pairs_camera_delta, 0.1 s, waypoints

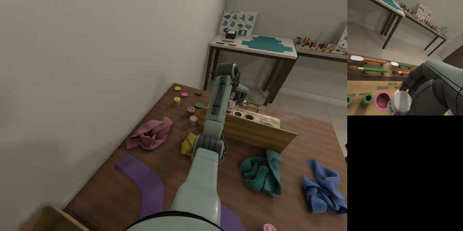R 327 -71 859, 0 72 69, 89 -31 32, 39, tips 19 25 148, 31 84 150, 7 82 149, -13 51 67. Base. Head 0 44. Camera 666, 0 -72 -70

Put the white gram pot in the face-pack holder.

position x=+70 y=+16 z=-12 rotation rx=+0.0 ry=+8.0 rz=+7.4 grip=-15 thumb thumb_x=+3 thumb_y=+27 thumb_z=-7 index index_x=-2 index_y=-15 index_z=-4 middle middle_x=+0 middle_y=-11 middle_z=-4 ring ring_x=+0 ring_y=-1 ring_z=+1 | base forward=+0 left=+0 turn_left=+0.0 | head pan=+0.6 tilt=+0.3
